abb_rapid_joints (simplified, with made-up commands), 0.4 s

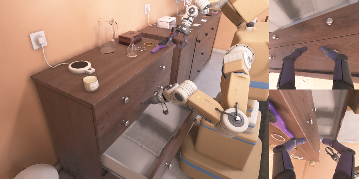R joints 135 12 -101 94 -56 22 16, 465 3 563, 22 41 -89, -96 23 -13, 42, tips 0 -30 130, 0 29 131. L joints -22 58 45 125 -62 -10 -14, 421 440 402, 72 -25 -64, 34 94 0, 38, tips 0 27 146, 0 -27 147. Torso joints 254. Camera 28 1172 1020, 45 -70 -55, -84 -54 1
T_ROB_R: MoveAbsJ [134.8,11.6,-101.1,94.2,-56.0,21.8,16.0], v10, fine, tool0;
T_ROB_R: g_MoveTo 42.3;
T_ROB_R: Set_thumb [0.0,-29.8,130.2];
T_ROB_R: Set_index [0.0,29.1,130.5];
T_ROB_L: MoveAbsJ [-21.9,57.9,44.6,124.8,-61.9,-10.0,-14.4], v10, fine, tool0;
T_ROB_L: g_MoveTo 37.8;
T_ROB_L: Set_thumb [0.0,27.5,145.9];
T_ROB_L: Set_index [0.0,-26.9,146.7];
Set_torso [253.5];

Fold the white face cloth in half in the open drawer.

T_ROB_R: MoveAbsJ [128.2,9.7,-98.6,110.0,-57.4,0.9,42.6], v200, fine, tool0;
T_ROB_R: g_MoveTo 42.5;
T_ROB_R: Set_thumb [0.0,-30.3,130.7];
T_ROB_L: MoveAbsJ [-21.9,58.0,44.5,124.9,-61.8,-10.1,-14.3], v10, fine, tool0;
T_ROB_L: g_MoveTo 38.3;
T_ROB_L: Set_thumb [0.0,27.2,146.2];
T_ROB_L: Set_index [0.0,-27.3,146.7];
